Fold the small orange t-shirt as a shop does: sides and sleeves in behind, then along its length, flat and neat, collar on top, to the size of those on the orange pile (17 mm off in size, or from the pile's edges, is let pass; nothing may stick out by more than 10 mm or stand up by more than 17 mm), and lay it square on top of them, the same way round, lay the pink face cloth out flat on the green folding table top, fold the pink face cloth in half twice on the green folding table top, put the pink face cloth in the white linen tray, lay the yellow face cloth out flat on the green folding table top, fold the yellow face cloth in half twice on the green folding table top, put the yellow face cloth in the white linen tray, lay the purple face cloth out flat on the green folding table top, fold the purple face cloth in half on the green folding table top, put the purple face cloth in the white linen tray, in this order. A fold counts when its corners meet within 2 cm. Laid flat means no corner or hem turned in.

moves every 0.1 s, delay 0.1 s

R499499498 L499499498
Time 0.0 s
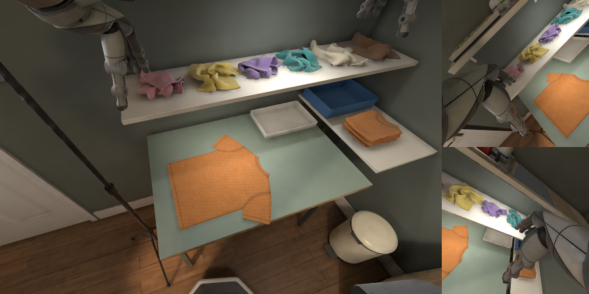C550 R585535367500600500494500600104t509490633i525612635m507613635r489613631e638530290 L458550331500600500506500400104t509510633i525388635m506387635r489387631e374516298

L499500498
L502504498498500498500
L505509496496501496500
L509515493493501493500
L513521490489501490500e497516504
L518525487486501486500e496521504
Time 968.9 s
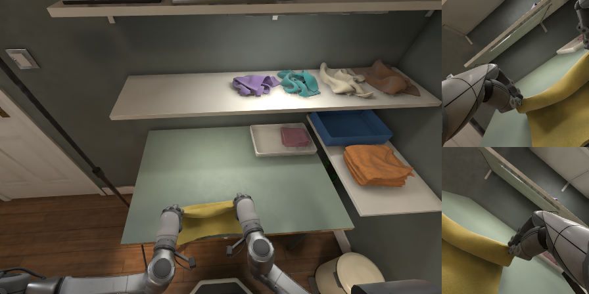C550 R515682330490582557486442581000t517540635i525554636m506556635r489551631e587643222 L459682320499582558504558418000t517457634i525447635m507444637r489448631e381627251

R503514479509499502500t502514495 L503512480509501501500t501489496i498506498
R503515480508499501500t501514495 L503513480508502501500t501489496
R502516481508499501500t501514495 L503515481507502500500t501489496
R501516483507499502500t501514496 L502516482507501500500t501489496m500507496
R501515485506499501500t501514496 L501516484506500500500t501489496
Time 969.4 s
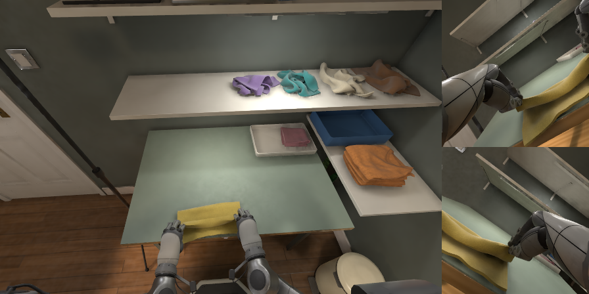C550 R516690318487569571487428568000t517541635i525554636m506556635r489551631e593641222 L461690308500570572500572430000t517456634i524448635m507444637r489448631e385631245

R502514486504499501500t501514496 L501514486505500500500t501489497e511507497
R502512489503499501500t501514495 L501512490503501501500t501489497
R501509493502499500500t501514495 L502509493502501501500t501489497
R500505497t501514495 L501505496t501488496m499508497
Rt501514495 L500501498t501488496
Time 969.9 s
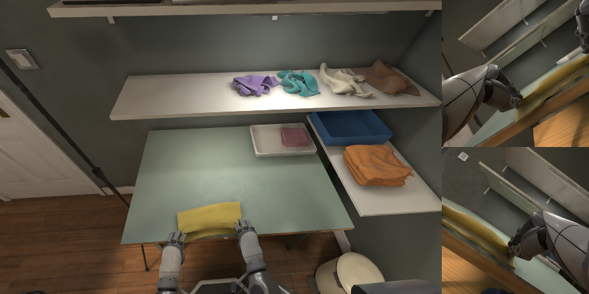C550 R516697313485564575487423563000t517541635i525554636m506556635r489551631e594641225 L462697303501564577499577436000t517457635i524447635m507444637r489448631e390635242

Rt501514495 Lt501488496i499507498
Rt501514495 Lt501487495
Rt501514495 Lt501487495
Rt501514496 Lt501487495
Rt501514496 Lt501487496
Rt501514496 Lt501487496
Rt501514495 Lt501487496
Rt501514495 Lt501488496
Rt501509497i499497499m500500499r500504501 Lt500492497i499502499m499503497r500496500
R500499499t499498499i501509501m501509500r500509500 L500498499t499504499i501491501m500491499r500492500
R501497498t498489500i500513500m500514500r500520501 L500497498t498514500i501482501m499485499r500480501
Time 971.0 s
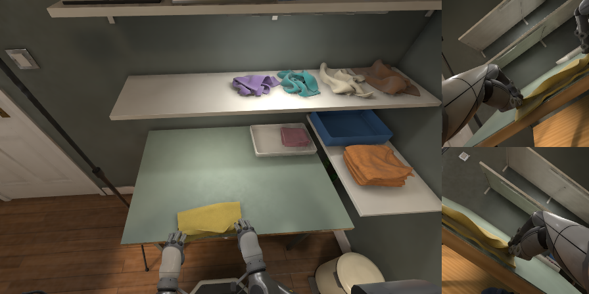C550 R516697313485564575487423563000t517541635i525554636m506556635r489552631e594641225 L461697303501564577499577436000t517457635i525447635m507445637r489448631e391635242

R501496496t498486500i500519501m500515501r500516500 L500497497t497517500i500482500m500486499r500485500
R501497493i500516499m500510500 L500497494t498512500i499487499m500489499
R502498490i500509499r500506500 L500497490i499494500r500494499
R503499487i500502499r500504500 L500498487i499498500
R503499485 L500500484r500497500
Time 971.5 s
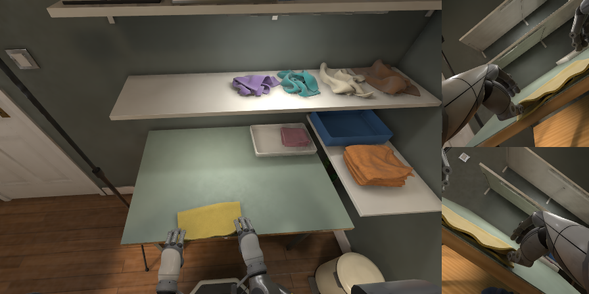C550 R517696311485564575487423563030t515528634i525574636m506574635r489572631e595640223 L461696300501564576499576436029t515472634i525427635m507427635r489429631e390635241

R504499483 L501500482
R504500482 L500499482
R504499482 L500498482
R503497482 L500497482
R503493484 L500493483
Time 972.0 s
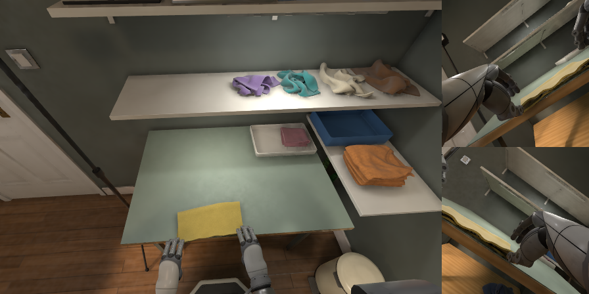C550 R519695302485564575487423563031t515527634i525574636m507574635r489574631e597638218 L461695291501564577499577436030t515473634i525426635m507426635r489426631e389635235

R503488487 L500489486
R502485491 L501485491e494497498
R501484494 L501484494e494496500
R501489497 L500489497e496497500
hold
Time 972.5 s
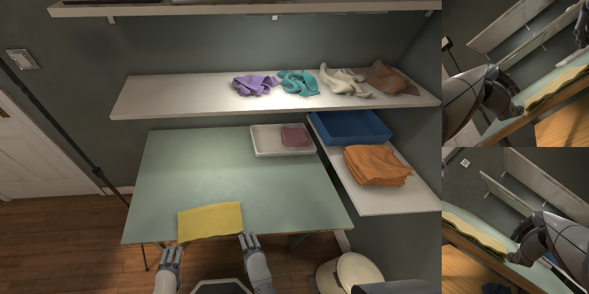C550 R520689296485564575487424563031t515527634i525574636m507574635r489574631e601635213 L461689285501565576499576435030t515473634i525426635m507426635r489426631e386633233

L500499500
hold
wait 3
R499499500
hold
R500500500
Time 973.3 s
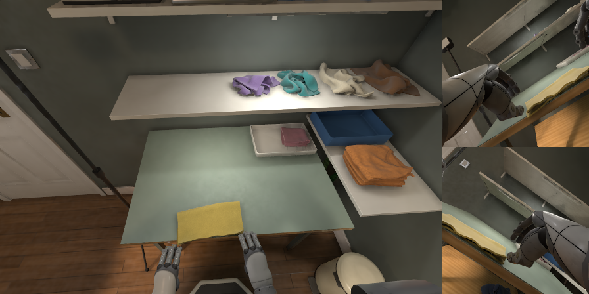C550 R519688296485564575487423563031t515527634i525574636m507574635r489574631e601635212 L461688285501564577499577436030t515473634i525426635m507426635r489426631e386633232

hold
hold
R497497505498498500500t500499500i500501500m500501500r500501500 L499503500501502500500t499503500i500496500m500497500r500496500
R494493510494496499500 L498507500502504500500t499506500i500493500m500493500r500493500
R491490515491494498500e504498500 L497511500504506499500t499509500i500491500m500491500r500491500
R488489517490492497500e502499500 L497513500504507499500
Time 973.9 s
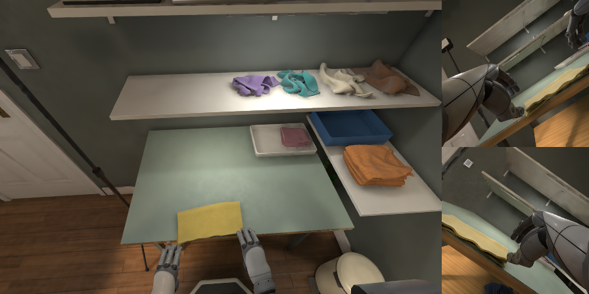C550 R518687298483567572485426566032t515527634i525575636m507575635r489575631e602634213 L461690285503563578497578437036t514476634i525423635m507423635r489422631e386633233

R486488518490491497500e499501501 L497513501504507499500
R485488517490490496500 L497512501504508500500
R485490517490490496500 L497511501504508500500r500499500
R485491516491491496500 L497510501503507499500
R484493515492491496500 L498508502503507499500
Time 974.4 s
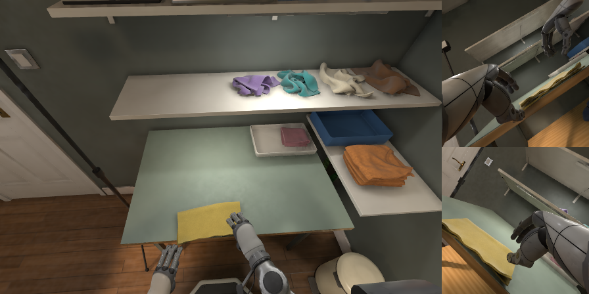C550 R510682307477582553468442575033t515526634i525575636m507575635r489575631e599636213 L460696286515556581490583445049t513482634i525417635m507416635r489416631e386633238

R483495514492491496500 L499507502504507500500
R482498514492490496500 L499507502504507500500
R482500513492490495500 L499506503503508499500
R482500513492490494500 L499504504503508499500
R481499512492489494500 L499504503503508499500
